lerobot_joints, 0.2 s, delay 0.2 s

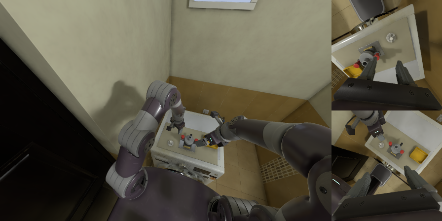R joints -9 -8 11 134 31 32 117, 319 -86 396, 21 30 -93, 74 -68 -5, 94. L joints -15 37 14 101 1 23 -20, 446 83 220, 8 -2 -100, 55 83 3, 53. Torso joints 885. Base. Camera -6 25 913, 64 21 -74, 31 -95 0
{"right_j1.pos": -8.6, "right_j2.pos": -7.7, "right_j3.pos": 11.0, "right_j4.pos": 134.1, "right_j5.pos": 31.0, "right_j6.pos": 31.6, "right_j7.pos": 116.9, "right_grip.pos": 100, "left_j1.pos": -14.7, "left_j2.pos": 36.9, "left_j3.pos": 14.3, "left_j4.pos": 101.5, "left_j5.pos": 0.7, "left_j6.pos": 23.2, "left_j7.pos": -19.6, "left_grip.pos": 56, "t1.pos": 885.1, "forward.pos": 0.0, "left.pos": 0.0, "turn_left.pos": 0.0}

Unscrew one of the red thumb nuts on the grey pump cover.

{"right_j1.pos": -8.6, "right_j2.pos": -7.7, "right_j3.pos": 11.0, "right_j4.pos": 134.2, "right_j5.pos": 31.1, "right_j6.pos": 31.6, "right_j7.pos": 116.8, "right_grip.pos": 100, "left_j1.pos": -20.4, "left_j2.pos": 47.0, "left_j3.pos": 12.8, "left_j4.pos": 90.6, "left_j5.pos": 0.2, "left_j6.pos": 29.2, "left_j7.pos": -56.0, "left_grip.pos": 49, "t1.pos": 885.1, "forward.pos": 0.0, "left.pos": 0.0, "turn_left.pos": 0.0}
